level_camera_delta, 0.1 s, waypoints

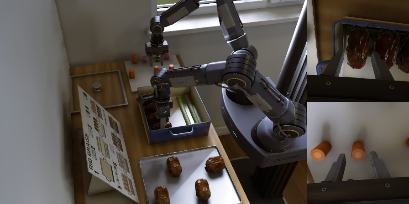R 18 1002 1360, 0 100 0, -98 0 -21, 45. L 32 987 934, 0 100 0, -24 0 97, 51. Base. Camera 1946, 0 68 73, 100 0 0

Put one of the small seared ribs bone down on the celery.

R500500500500500499500 L525459481500500500518 B501501500
